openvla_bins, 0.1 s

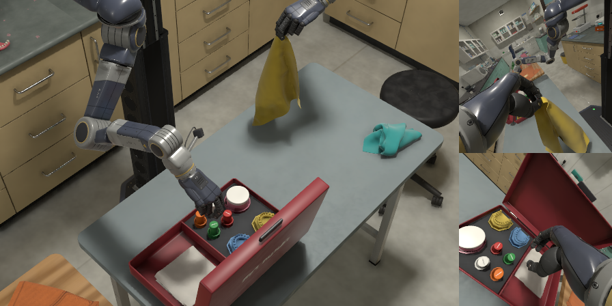R -58 149 1718, 0 67 74, 83 42 -37, 28, tips 15 25 124, 24 68 125, 6 68 125, -10 40 66, -22 39 59. L 157 -347 1852, -39 65 66, 71 -25 66, 0, tips 18 -44 122, 24 -58 125, 6 -56 125, -10 -43 56, -22 -42 51. Base. Camera 2353, 0 -67 -74

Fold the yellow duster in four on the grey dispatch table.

128 128 128 128 128 128 74 128 128 128 128 128 128 128 128 128 128 128 128 128 128 128 127 128 128 128 136 135 0 128 128 128 128 128 128 128 128 128 128 128 128 128 128 128 128 128 128
